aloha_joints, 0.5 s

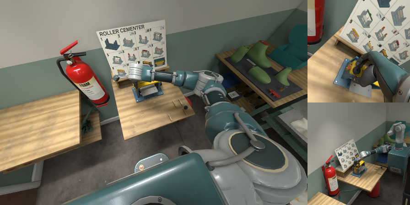R joints 61 34 -75 99 32 -78 69, 593 -59 152, 0 -1 -100, 100 -7 0, 35, tips 15 22 124, 24 71 125, 6 72 125, -10 39 65, -21 39 59. Torso joints 803. Base. Head -19 59. Camera 118 -25 689, 48 -16 -86, -32 -95 0
[1.064, 0.586, -1.308, 1.735, 0.555, -1.360, 1.204, 0.36, 0.015, 0.022, 0.124, 0.024, 0.071, 0.125, 0.006, 0.072, 0.125, -0.010, 0.039, 0.065, -0.021, 0.039, 0.059, 0.803, 0.000, 0.000, 0.000, -0.328, 1.033]

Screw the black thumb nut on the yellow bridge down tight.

[1.186, 0.714, -1.420, 1.594, 1.231, -0.826, 0.068, 0.36, 0.015, 0.022, 0.124, 0.024, 0.071, 0.125, 0.006, 0.072, 0.125, -0.010, 0.040, 0.066, -0.021, 0.039, 0.060, 0.804, 0.000, 0.000, 0.000, -0.328, 1.032]
